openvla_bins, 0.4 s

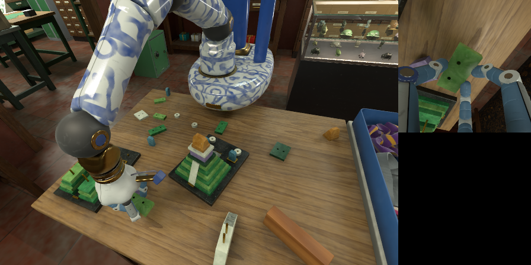R -164 184 472, 7 72 69, -45 64 -62, 34, tips 0 -36 147, 15 11 144, -16 11 144. Base. Camera 1318, -7 -72 -69

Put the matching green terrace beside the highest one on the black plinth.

86 98 139 121 39 46 33 128 128 128 129 128 128 127 128 128 128 128 128
